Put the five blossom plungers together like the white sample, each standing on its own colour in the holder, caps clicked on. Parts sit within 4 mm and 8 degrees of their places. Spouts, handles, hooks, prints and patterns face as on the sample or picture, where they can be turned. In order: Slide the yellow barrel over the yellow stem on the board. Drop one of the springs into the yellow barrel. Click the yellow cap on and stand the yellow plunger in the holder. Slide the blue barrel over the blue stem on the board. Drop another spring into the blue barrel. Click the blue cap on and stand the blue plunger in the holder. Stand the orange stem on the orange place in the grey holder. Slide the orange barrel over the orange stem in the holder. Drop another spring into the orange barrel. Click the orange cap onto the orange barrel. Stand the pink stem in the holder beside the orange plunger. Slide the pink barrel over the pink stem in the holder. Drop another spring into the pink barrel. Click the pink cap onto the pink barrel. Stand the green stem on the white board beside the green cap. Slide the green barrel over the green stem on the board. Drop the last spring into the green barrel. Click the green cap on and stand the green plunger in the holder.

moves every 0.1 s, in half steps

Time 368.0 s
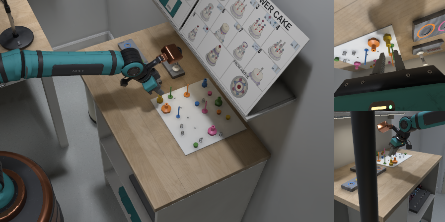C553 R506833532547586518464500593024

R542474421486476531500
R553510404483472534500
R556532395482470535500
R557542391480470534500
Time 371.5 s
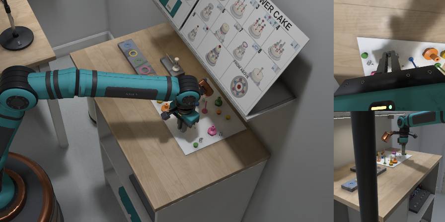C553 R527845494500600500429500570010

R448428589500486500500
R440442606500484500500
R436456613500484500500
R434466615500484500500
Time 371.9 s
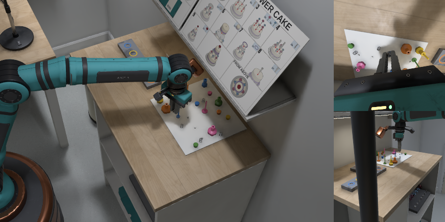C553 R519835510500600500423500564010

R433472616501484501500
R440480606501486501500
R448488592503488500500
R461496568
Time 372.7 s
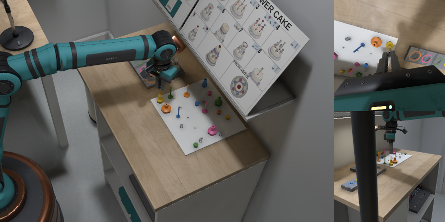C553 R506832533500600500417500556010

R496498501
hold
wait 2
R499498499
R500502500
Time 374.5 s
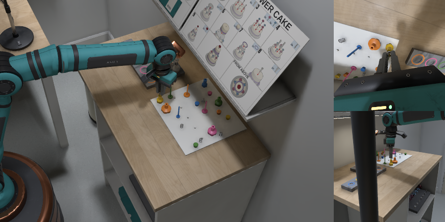C553 R506839533500600500417500556010

R500512500
R499512499
R497508500
hold
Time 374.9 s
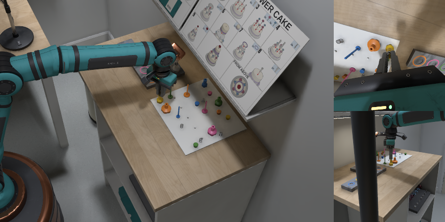C553 R506842533500600500417500556010

hold
R499498501500500500522
hold
hold
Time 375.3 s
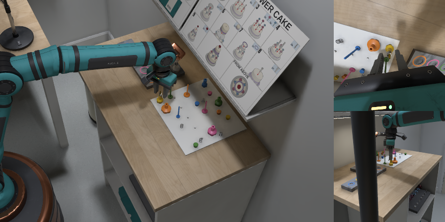C553 R506842533500600500417500556032

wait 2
R497492494500498500500
R494486486500496500500
R493484473500492500500
R490490459500488500500
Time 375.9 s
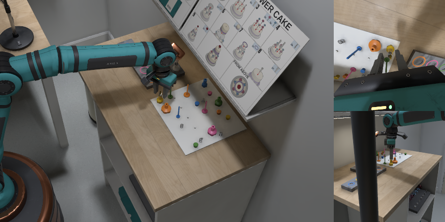C553 R506840531500600500416500554032

R491498449500484500500
R491502443500482500500
R495504442500480500500
R501504442500480500500
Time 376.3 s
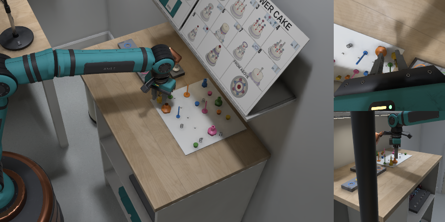C553 R505841523500600500411500546032

R510504445500478500500
R521502450500478500500
R532500456500478500500
R542500466499478499500
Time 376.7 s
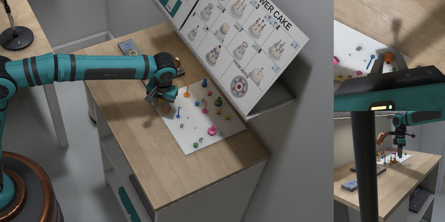C553 R508842514500600500406499534032

R548500474499480499500
R551500480499482499500
R552500484500484500500
R554502486500484500500
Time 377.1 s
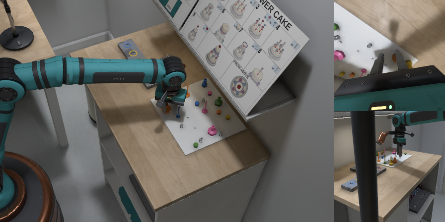C553 R516842510500600500403500524032

R554504486500482500500
R554506483500482500500
R554506483500482500500
R554508483500482500500
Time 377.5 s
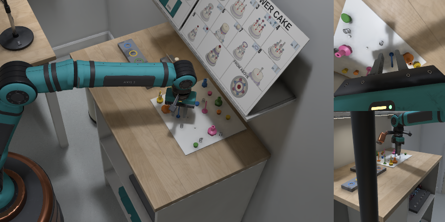C553 R525843508500600500401500514032

R552508487499480499500
R554510488499480499500
R554508491499480499500
R555508495500480500500
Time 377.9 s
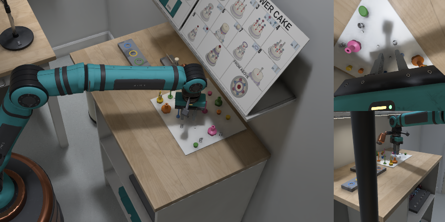C553 R534845506500600500400500503032

R555506498500480500500
R555506504500478500500
R555504507501478499500
R555502510501480499500
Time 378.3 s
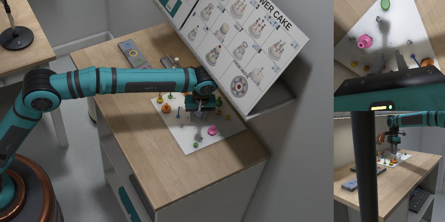C553 R544846506500600500400500491032

R555502510500480500500
R555500512499480499500
R555502515499480499500
R554500517499482499500
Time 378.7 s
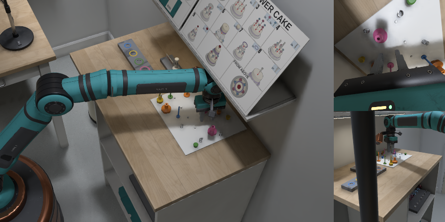C553 R553847507500600500402500480032

R554500517500482500500
R554500517500482500500
R554498517500480500500
R554498517500480500500
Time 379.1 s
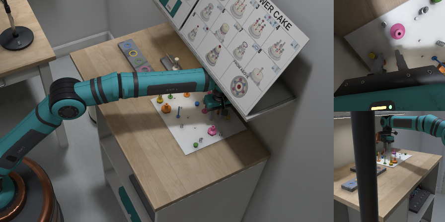C553 R562848510500600500405500470032

R554496517500480500500
R552496515501482499500
R545494511500484497500
R534492505499486499500
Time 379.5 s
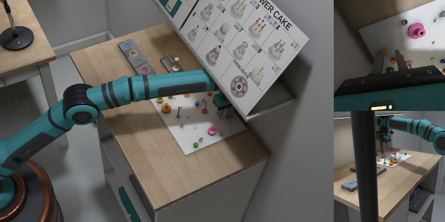C553 R571847512500600500408500460032

R521492501
R510494501500494500500
hold
hold
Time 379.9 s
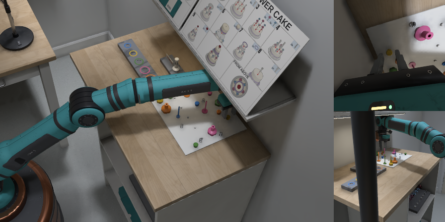C553 R574847513500600500410500456032

hold
R497498500
R497506500500502500500
R499516501
R499520501
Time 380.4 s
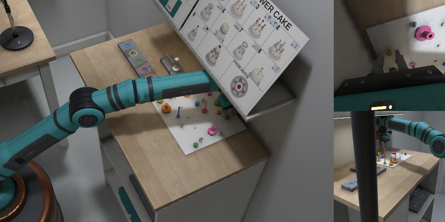C553 R574848513500600500410500456032

R499518501
R497510500
hold
hold
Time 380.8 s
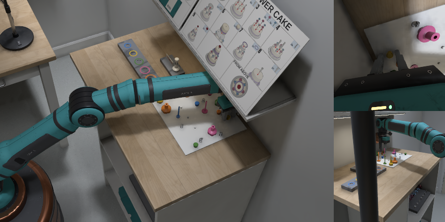C553 R574851513500600500410500456032

hold
R497498500500500500468
hold
hold
hold
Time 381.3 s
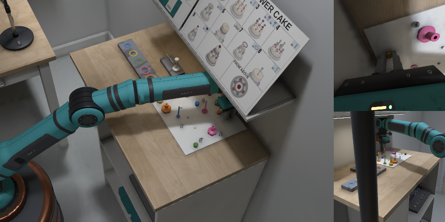C553 R574851512500600500410500456017

R494496500
R486488497
R469484492
R439488479499502499500
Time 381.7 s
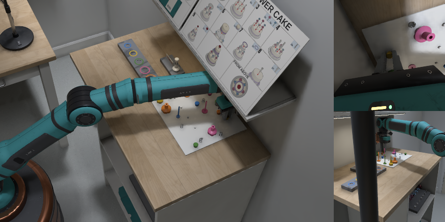C553 R572850512500600500410500456017

R406498467
R382502457500506500500
R370500453500508500500
R368492448500514500500
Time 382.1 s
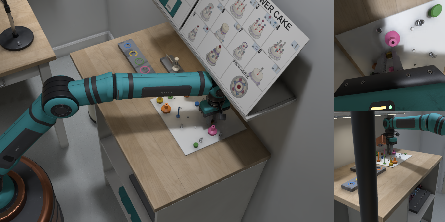C553 R554850505500600500409500459017

R370480447500520500500
R374462446500528500500
R382448448501536501500
R397438457501544501500
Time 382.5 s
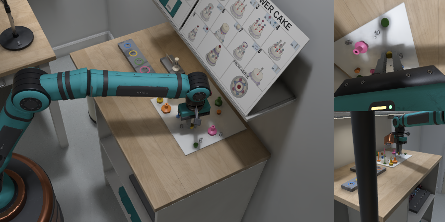C553 R535845496500600500403500474017

R408438468500548500500
R416446482500548500500
R419456493500548500500
R421468503500548500500
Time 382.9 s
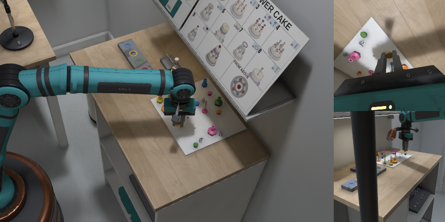C553 R521837493500600500400500502017

R419476513500548500500
R420482524500548500500
R420486536500548500500
R424488551500548500500
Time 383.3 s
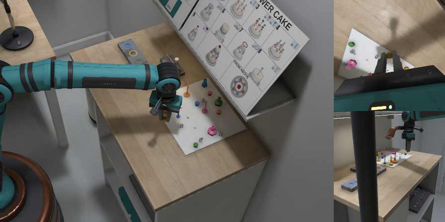C553 R509834497500600500404500529017

R431488570500546500500
R447480594500542500500
R465474615501536501500
R489470627501526501500
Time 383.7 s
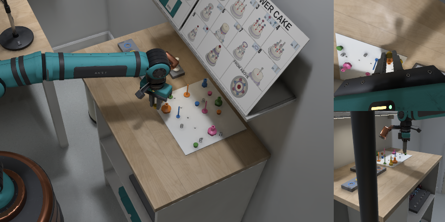C553 R501832512500600500413500550017

R508472629501518501500
R522484614501512499500
R527500592
R523512559
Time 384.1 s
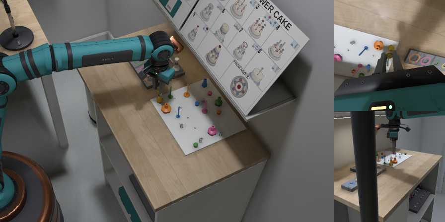C553 R504830530500600500417500556017

R516516532
R507512513
R501504504500500500500
hold
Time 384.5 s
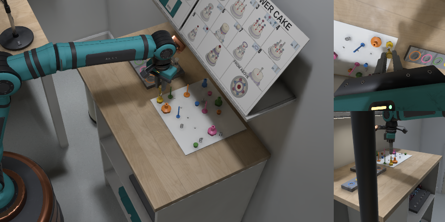C553 R506832533500600500417500556017

hold
hold
R497498500
R497506500
R496514499
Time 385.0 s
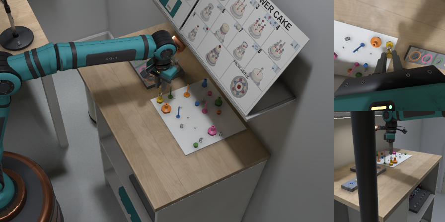C553 R506833533500600500417500556017

R497520497
R499522499
R499522499
R497524500
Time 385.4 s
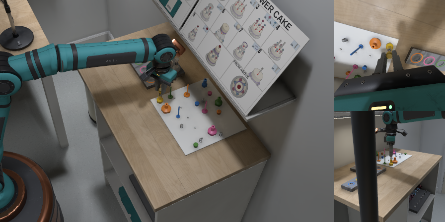C553 R506836533500600500417500556017

R497522500
R497528500
R500528500
hold
